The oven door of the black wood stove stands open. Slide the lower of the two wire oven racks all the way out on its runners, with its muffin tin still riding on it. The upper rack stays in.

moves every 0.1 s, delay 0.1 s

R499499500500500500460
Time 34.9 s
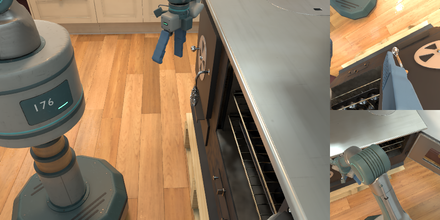C541 R509623463499600500568501573090e460478449

R498501492500501497460
R498506480501503493460
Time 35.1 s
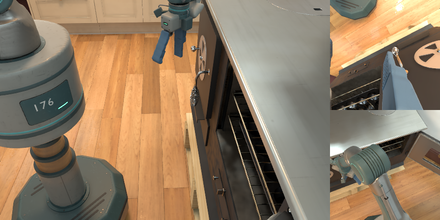C541 R509623462500600500569500573078e460478448

R498511466502505489460
R501516454503507485479
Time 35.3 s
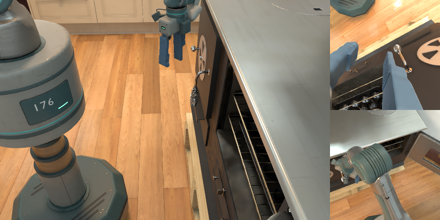C541 R509625456507600501571494570038e460477445

R503519448503509483500
R505519447505511483500
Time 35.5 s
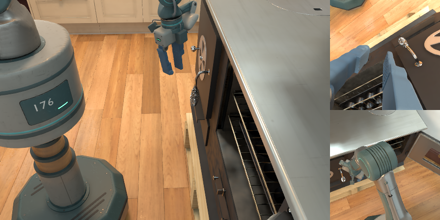C541 R509628448516599502573487567032e460477442

R506518451506511483500
R508516452507511484500
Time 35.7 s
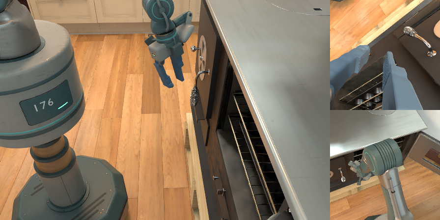C541 R510634436530595505576472559032e465481431

R509516453507512484500
R510515456508512484500
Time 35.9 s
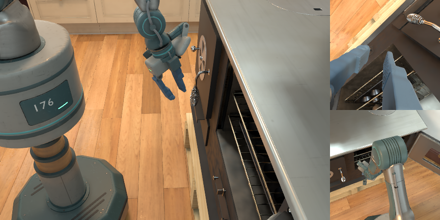C541 R512637426541591507577461551032e469485423

R509515459508512484500
R510514460508511484500
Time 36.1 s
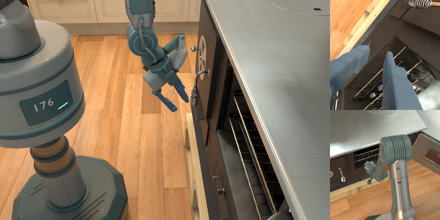C541 R514640420549587509576453544032e471488418

R510514462508511484500
R510513463508511484500
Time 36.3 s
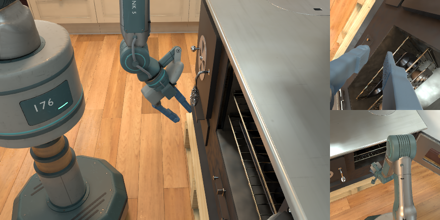C541 R517643410561579509573440533032e475498405

R510513465508510484500
R511512466508509483500
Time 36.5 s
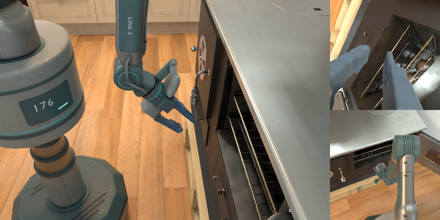C541 R518646405568573509569433526032e476502400

R511512467507509482500
R511511468507509482500
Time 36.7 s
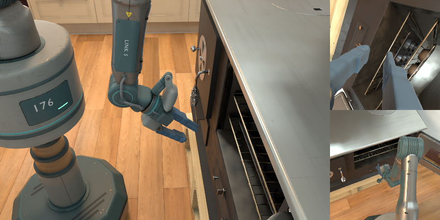C541 R522649396579561508560421516032e478515388

R512511470507507482500
R512510471506506481500
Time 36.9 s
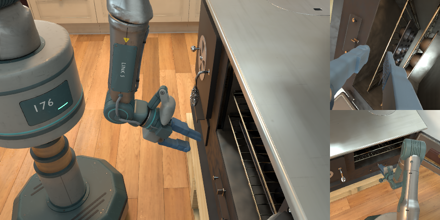C541 R523651391584554506553416511032e478520384

R512509473505505480500
R513508475504504480500
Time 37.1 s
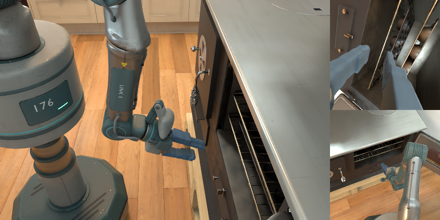C541 R526653385591542505542409505032e478530378

R513507481503503482500
R511505488502501485500
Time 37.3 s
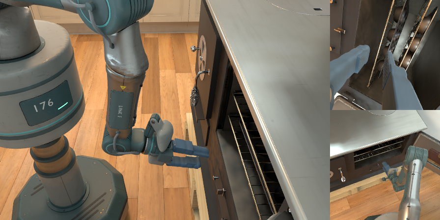C541 R530655380596526504526403501032e476545372

R507503494501501490500
hold
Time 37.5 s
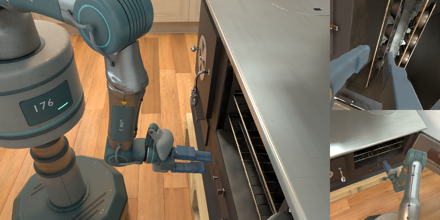C541 R532656378598518503518402500032e476550371

hold
hold
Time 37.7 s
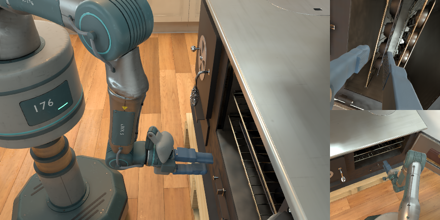C541 R532656378598517503517402500032e476551371

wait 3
R500498500
hold
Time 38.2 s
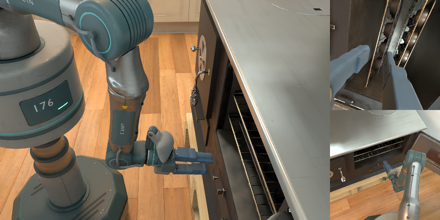C541 R532656378598518503518402500032e476551371

hold
R499498501
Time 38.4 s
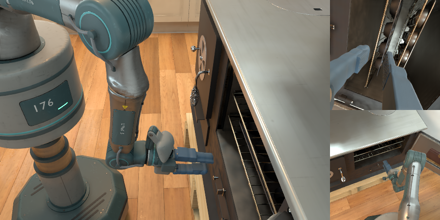C541 R532656378598518503518402500032e476551371

hold
R501500501
R511505501
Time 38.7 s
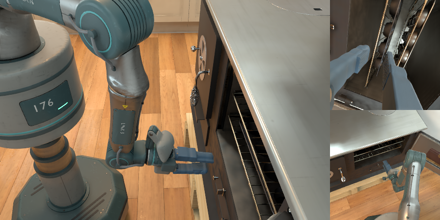C541 R532656378598518503518402500032e476551371

R521510501
R530514501
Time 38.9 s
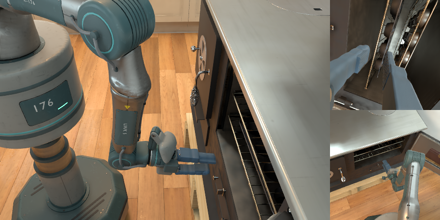C541 R535658378598517503517402500032e477552372

R535516502500500500500
R538513502
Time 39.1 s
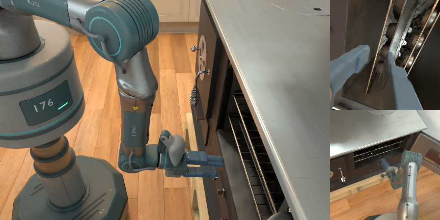C541 R544662378598517503517401500032e480556377

R538509502
R534504501
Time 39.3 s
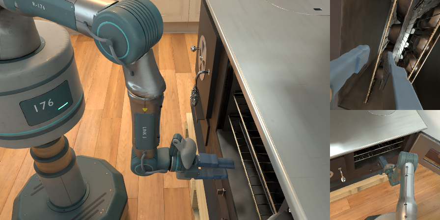C541 R552665379599517503517401500032e481559380

R528502501
R521502501
